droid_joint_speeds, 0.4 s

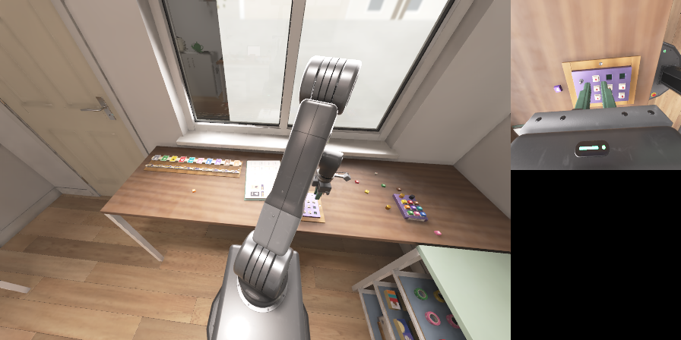R joints 24 45 98 0 38 67, 444 -241 76, 0 0 -100, -100 1 0, 19. Torso joints 434. Base. Camera -87 7 739, 71 7 -70, 10 -100 0

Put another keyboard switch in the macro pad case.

[0.00, 0.00, 0.00, 0.00, 0.00, 0.00, 0.83, 0.000, 0.006, -0.056, -0.001]
